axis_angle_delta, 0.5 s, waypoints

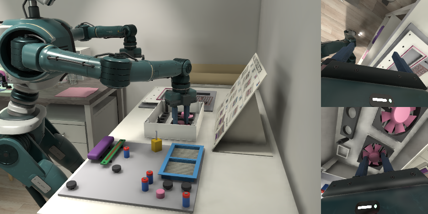R 550 -174 42, 0 0 -100, 94 34 0, 36. L 389 356 133, 0 -1 -100, 100 -3 0, 110. Base. Camera 345 -1228 462, 12 94 -32, 99 -13 -2

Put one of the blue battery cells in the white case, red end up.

right position: -1.8 -1.5 4.3; rotation: 0.00 0.01 -1.00 3.6
left position: 0.0 0.0 0.0
base: 0.0 0.0 0.0
